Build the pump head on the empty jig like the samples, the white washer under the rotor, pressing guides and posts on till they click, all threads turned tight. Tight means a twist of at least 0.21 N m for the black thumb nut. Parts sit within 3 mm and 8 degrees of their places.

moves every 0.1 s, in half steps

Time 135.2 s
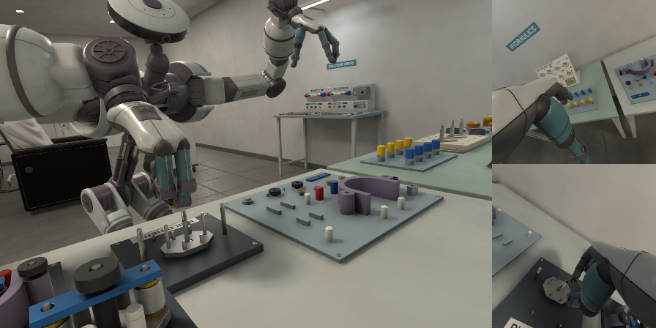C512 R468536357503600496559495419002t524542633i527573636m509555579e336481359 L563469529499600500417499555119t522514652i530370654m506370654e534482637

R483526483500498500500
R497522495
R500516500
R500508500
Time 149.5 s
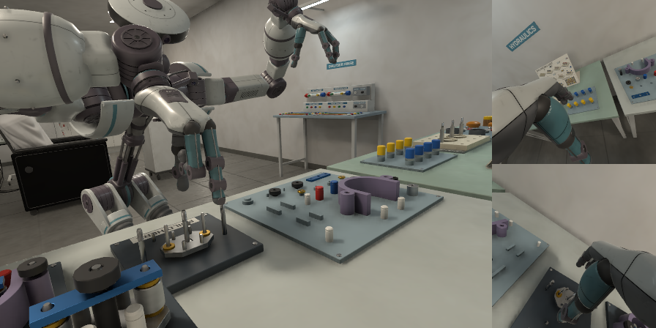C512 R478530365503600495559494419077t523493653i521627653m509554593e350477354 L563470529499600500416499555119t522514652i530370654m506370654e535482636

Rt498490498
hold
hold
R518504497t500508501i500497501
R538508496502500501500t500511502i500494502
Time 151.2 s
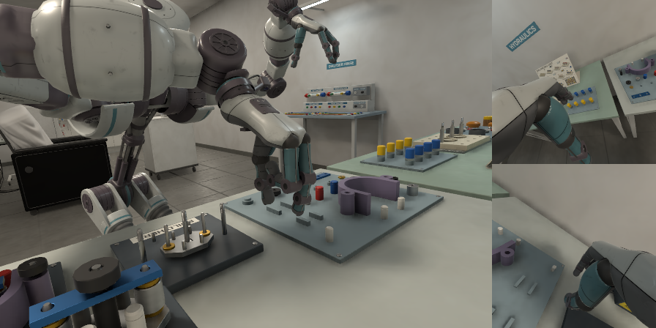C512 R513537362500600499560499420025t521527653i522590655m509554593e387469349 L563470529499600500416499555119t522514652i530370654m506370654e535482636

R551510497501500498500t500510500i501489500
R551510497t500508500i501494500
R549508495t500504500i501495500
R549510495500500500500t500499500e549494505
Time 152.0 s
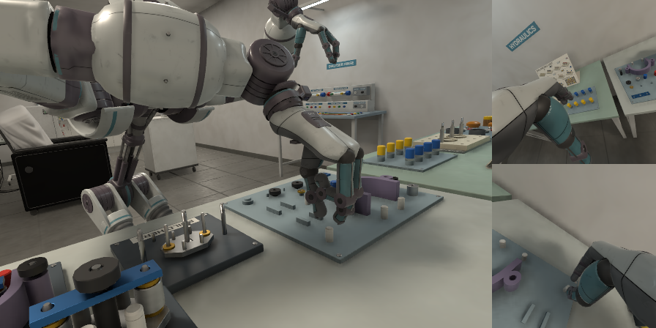C512 R530543361500600500560500420006t522539653i524576655m508554592e404469350 L563470529499600500416499555119t522514652i530370654m506370654e535482636

R500504500
hold
R500502500
hold
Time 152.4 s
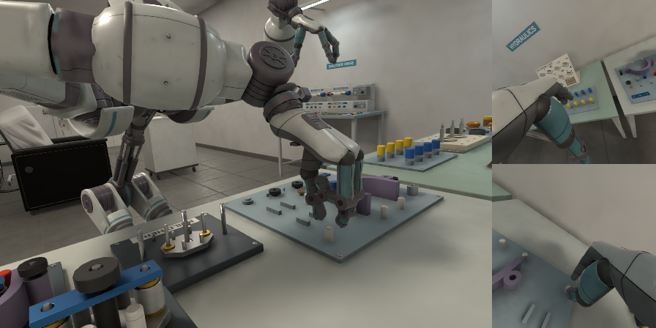C512 R530544361500600500560500420008t522538653i524578655m509555593e404470350 L563470529499600500416499555119t522514652i530370654m506370654e535482636

hold
hold
R499516502
R499532502
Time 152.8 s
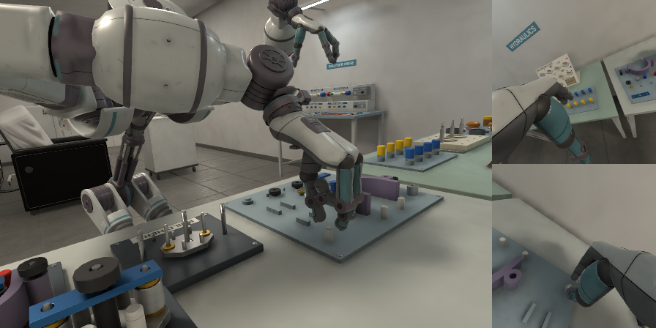C512 R530546361500600500560500420008t522538653i524578655m509555593e404470350 L563470529499600500416499555119t522514652i530370654m506370654e535482636

R500532500
R500520500
hold
hold
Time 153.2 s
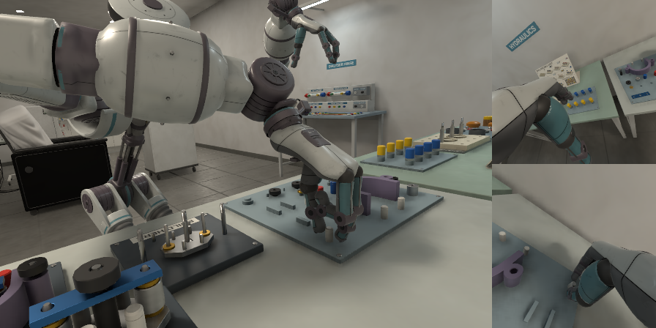C512 R530550361500600500560500420008t522538653i524578655m509555593e405472350 L563470529499600500416499555119t522514652i530370654m506370654e535482636

R500500500
hold
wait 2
Rt500503500i500496500
Rt500505500i500495500
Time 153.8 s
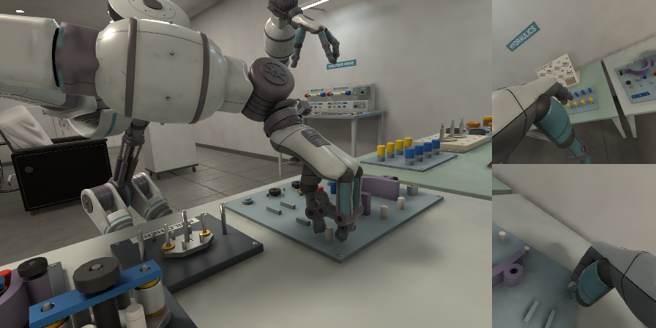C512 R530550361500600500560500420007t522538653i524578655m509555593e405472350 L563470529499600500416499555119t522514652i530370654m506370654e535482636

Ri501494500
Rt500504500i501494500
Rt500504500i501494500
Rt500501499i500497499
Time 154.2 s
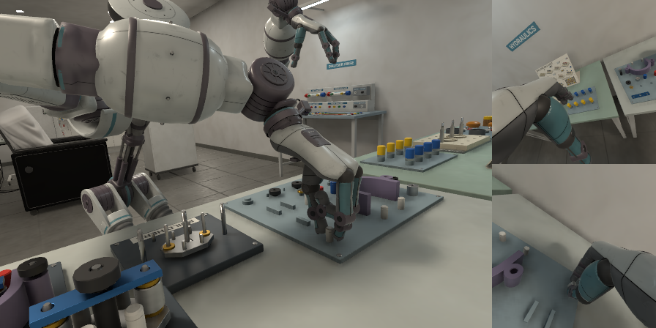C512 R530550361500600500560500420001t522542653i524572656m509555593e405472350 L563470529499600500416499555119t522514652i530370654m506370654e535482636

Rt500505498i500495497m500500498
Rt501508497i501492496m500499496
R497490500t501509497
R493470499m500500496
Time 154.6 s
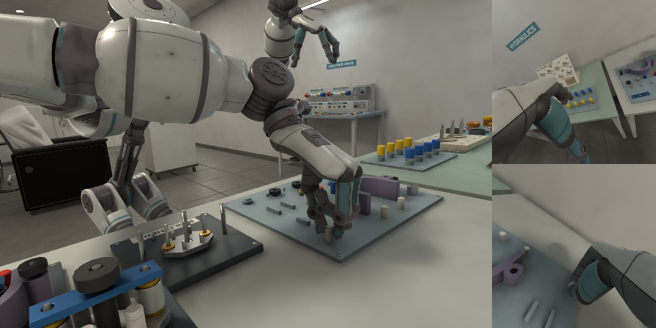C512 R530550361500600500560500420000t522543653i524571654m509554590e404472350 L563470529499600500416499555119t522514652i530370654m506370654e535482636

R470456495t501508498m500500496
R434454493500502500500m500500496e427484495
R403460489500504500500m500500496e400490495
R387466486e387500499
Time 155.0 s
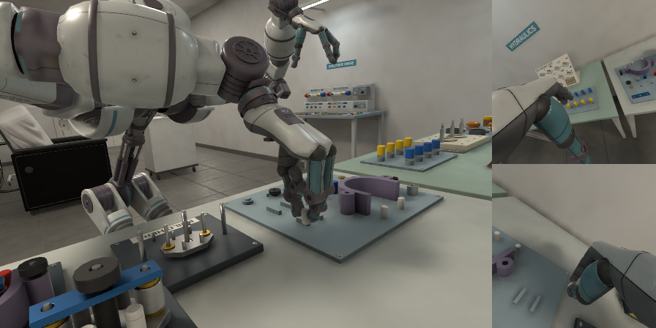C512 R517540360501600499558499419000t522543653i524571654m509554585e391470349 L563470529499600500417499555119t522514652i530370654m506370654e535482636

R383472485502504501500m500500496e380510504
R383476485e377518510
R387476486502502501500m500500496e382524516
R390476486502504501500e385526522
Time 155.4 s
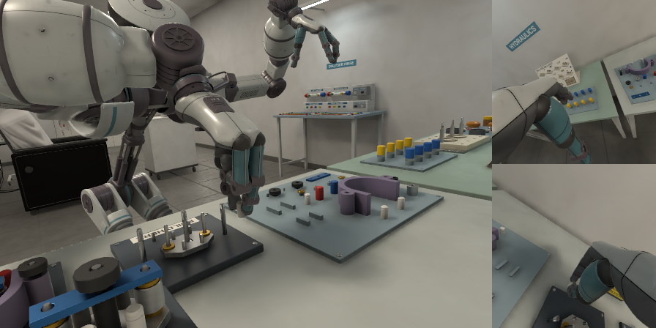C512 R495535357501600500557499418000t522543653i524571654m509554581e364473351 L563470529499600500417499555119t522514652i530370654m506370654e534482636

R401478488m500501498
R420484491
R444494494500502503500
R467508495
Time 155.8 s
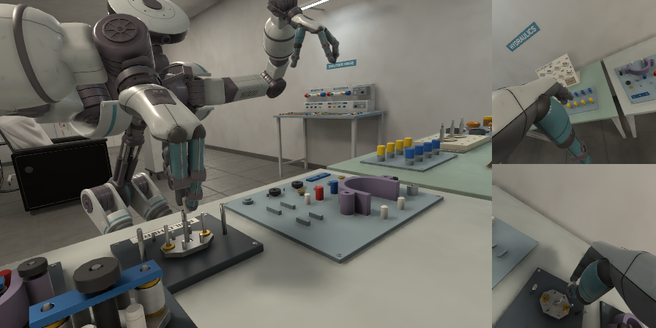C512 R475530355501600500555499417000t522543653i524571654m509555579e345479356 L563469529499600500417499555119t522514652i530370654m506370654e535482636

R486514498
R496512499
R500506497
R501504498
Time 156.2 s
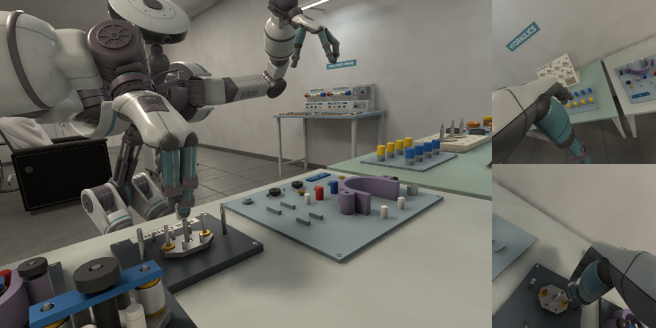C512 R472533354500600500555500416000t522543653i524571654m509555579e343480356 L563470529499600500416499555119t522514652i530370654m506370654e535482636

R500502500
hold
hold
hold
R500508503497500503500
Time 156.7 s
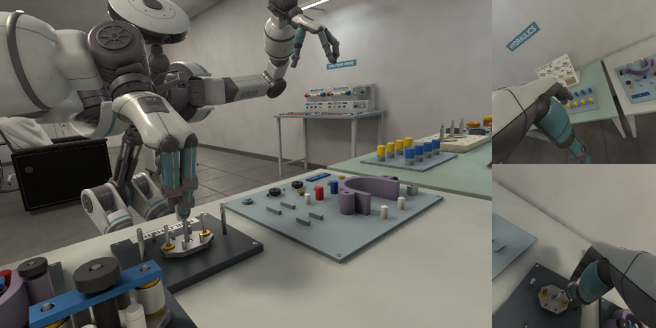C512 R472533354500600500555500416000t522543653i524571654m509555579e343480356 L563470529499600500416499555119t522514652i530370654m506370654e535482636

R500520503496500505500
R500536503497500503500
R500544500
R500540500
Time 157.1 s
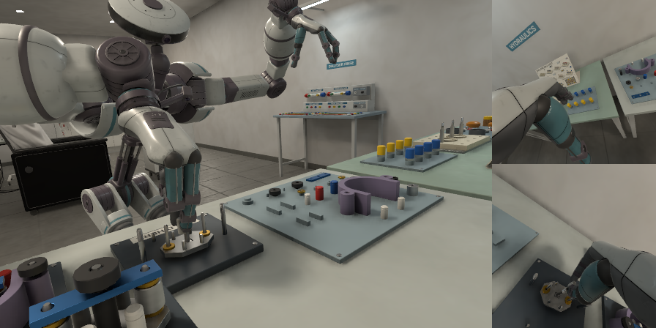C512 R472540355498600498555500416000t521543653i524571654m509555579e345481356 L563470529499600500416499555119t522514652i530370654m506370654e535482636

R500526500
R500518503
R502512501
hold
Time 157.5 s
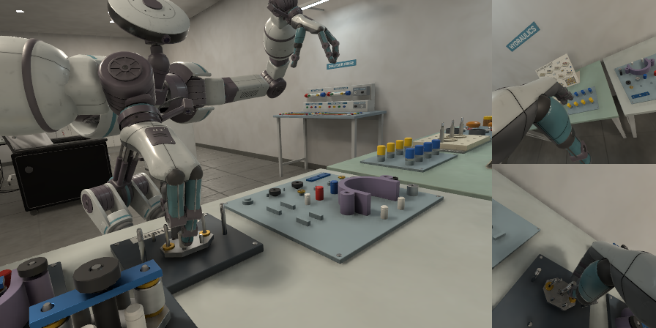C512 R472544355498600498555500416000t521543653i524571654m509555579e345482356 L563470529499600500416499555119t522514652i530370654m506370654e535482636

R500502500
hold
hold
Rt503508498i501493498m500501500
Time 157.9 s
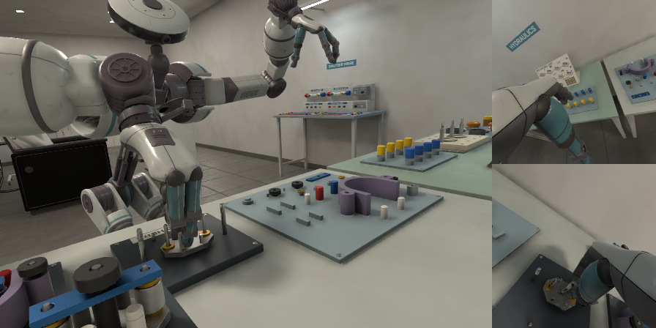C512 R472544355498600498555500416000t521543653i524571654m509555579e345482356 L563470529499600500416499555119t522514652i530370654m506370654e535482636

hold
Rt502504499i501496499
Rt499500500i500499500m500499500
Rt500499500i500500499
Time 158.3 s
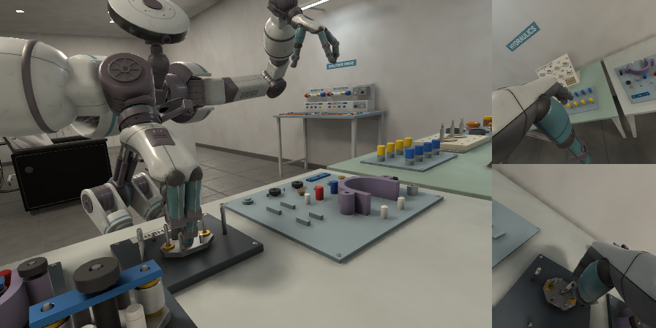C512 R472544355498600498555500416000t521543653i524572655m509556579e345483356 L563470529499600500416499555119t522514652i530370654m506370654e535482636

Rt500499500i500501500
Rt501499500
Rt501499500i500501500
Rt500497500i499503500
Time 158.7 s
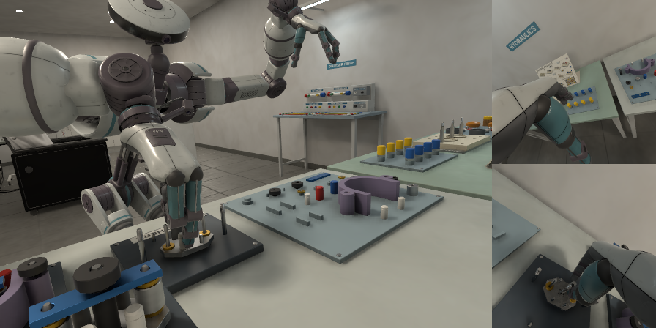C512 R472544355498600498555500416002t520542653i524573655m509555579e345482356 L563470529499600500416499555119t522514652i530370654m506370654e535482636

Rt500497500i499502500
Rt501497500
Rt501499500i500501500m500500501
R500488500i500502500m500498504
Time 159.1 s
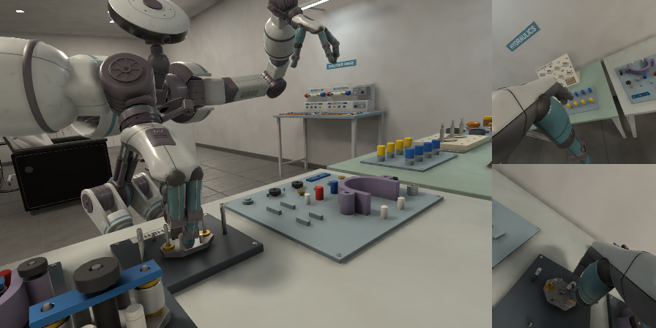C512 R472544355498600498555500416006t521538653i524575655m509555579e345482356 L563470529499600500416499555119t522514652i530370654m506370654e535482636

R500464500
R500432500m500498504e500482503
R500400500m500500502e502474501
R518404516m500501505e527464494
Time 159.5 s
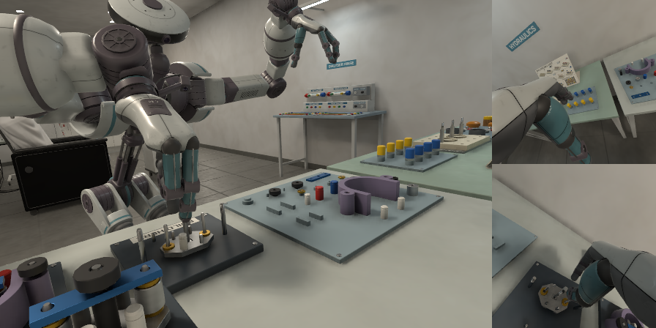C512 R472531355498600498555499416006t521538653i524577655m509553583e344479356 L563470529499600500416499555119t522514652i530370654m506370654e535482636

R550442543500498500500i499501500m500500505
R579486564
R594518575502498501500i500501500m500500503
R597532577t500499500m500500503e625460479
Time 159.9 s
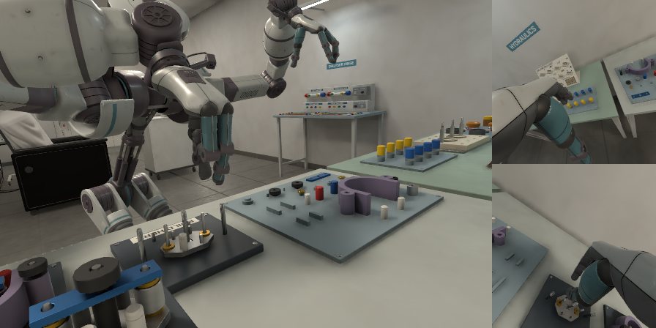C512 R484524365499600498556499417007t521538653i523578655m509553588e363470351 L563470529499600500416499555119t522514652i530370654m506370654e535482636

R596534579501496498500e630462489
R596532582m500501502
R593534582501498498500m500501502
R595534580501496498500e631488508
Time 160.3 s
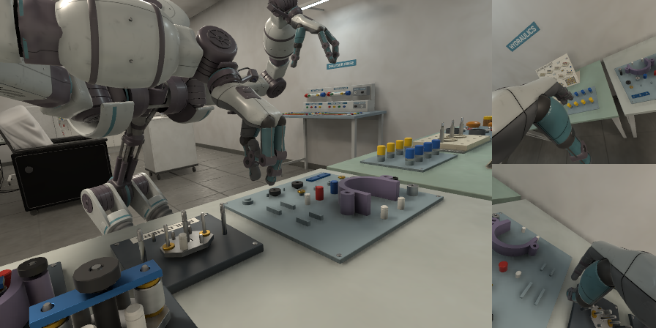C512 R505531382499600499557500418008t521538653i524578655m509553591e393464350 L563470529499600501416499555119t522514652i530370654m506370654e535482636

R594534577503496497500m500501502e629494517
R587530571e616500519
R571524559e596502521
R548522542500498497500e563502516
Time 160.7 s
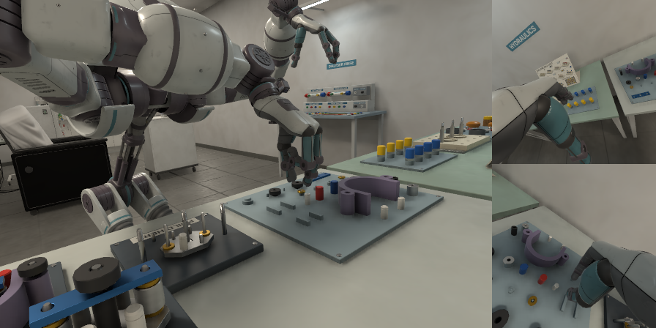C512 R527539400499600500559500419008t521538653i524578655m509554593e419463355 L563470529499600501416499555119t522514652i530370654m506370654e535482636

R526524522
R509520508
R502512501
R498506499
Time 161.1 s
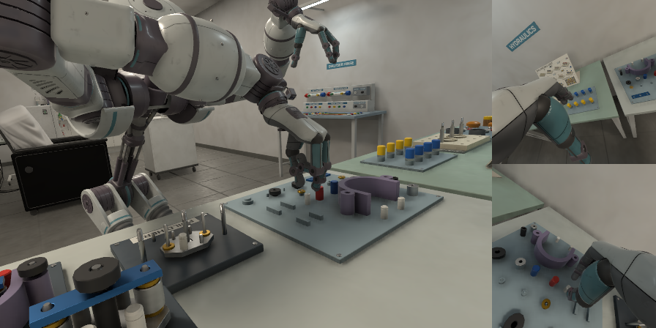C512 R530543403500600500559500419008t521538653i524578655m509554593e424465356 L563470529499600500416499555119t522514652i530370654m506370654e535482636

R500504500
R500502500
hold
hold
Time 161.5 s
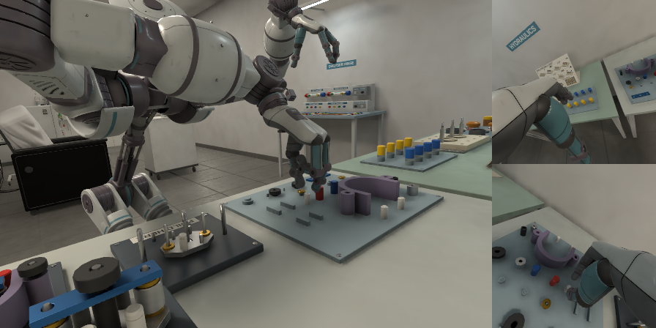C512 R530543403500600500559500419008t521538653i524578655m509554593e424465356 L563470529499600500416499555119t522514652i530370654m506370654e535482636

R500516500
R499532502
R500532500
R500522500
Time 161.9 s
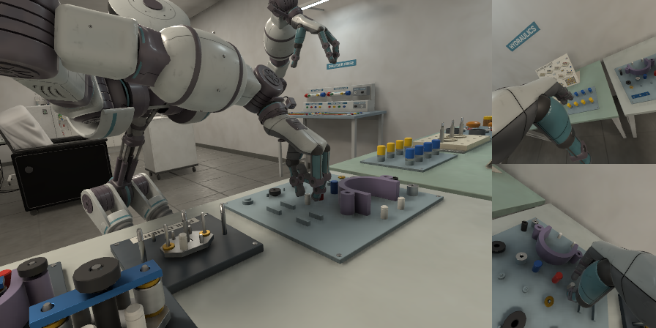C512 R530549403500600500559500419008t521538653i524578655m509554593e425468356 L563470529499600500416499555119t522514652i530370654m506370654e535482636

hold
hold
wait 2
Ri500499500
Rt500504500i500496500
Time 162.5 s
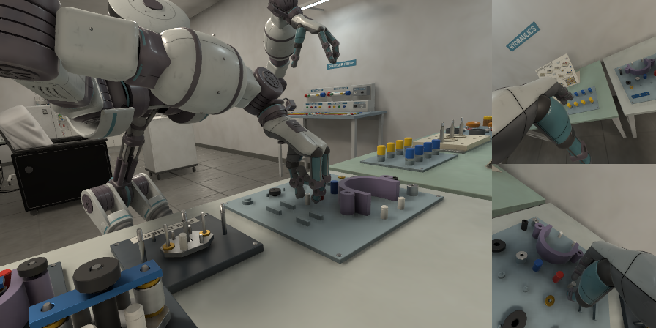C512 R530549403500600500559500419008t521538653i524578655m509554593e425468356 L563470529499600500416499555119t522514652i530370654m506370654e535482636

hold
Ri500496500
Rt500503500i500496500
Rt500503500i500496500
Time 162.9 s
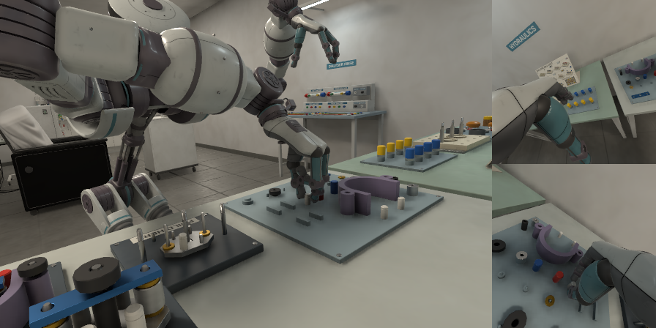C512 R530549403500600500559500419002t521542653i524574655m509554593e425468356 L563470529499600500416499555119t522514652i530370654m506370654e535482636

Ri500495500
Rt501500500i500498499
Rt501503499i501495498m500500498
Rt501507498i501493497m500499496
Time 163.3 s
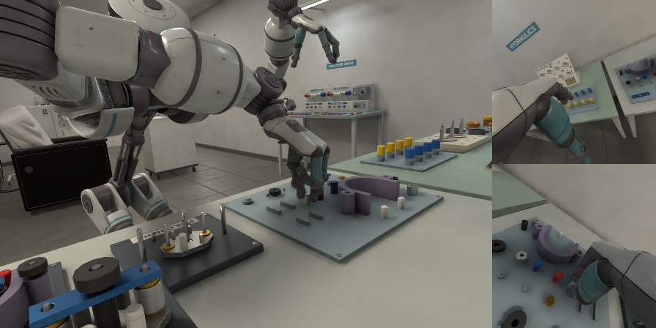C512 R530549403500600500559500419001t521542653i524571655m509554593e425468356 L563470529499600500416499555119t522514652i530370654m506370654e535482636

R498498499t501509497
R495478496i501493498m500500496
R485456487m500500496
R455452460i501492498m500500496e431478485
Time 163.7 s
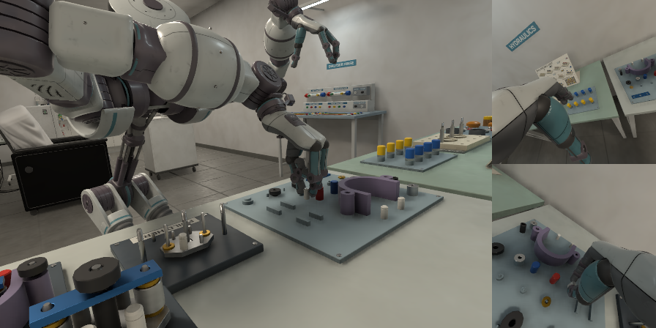C512 R529545402500600500559500420000t521544652i524571655m509554588e422466355 L563470529499600500416499555119t522514652i530370654m506370654e535482636

R423462433m500500496e386488475
R405468420e367502476
R401476416502502501500m500500496e356512480
R404474416e355514490
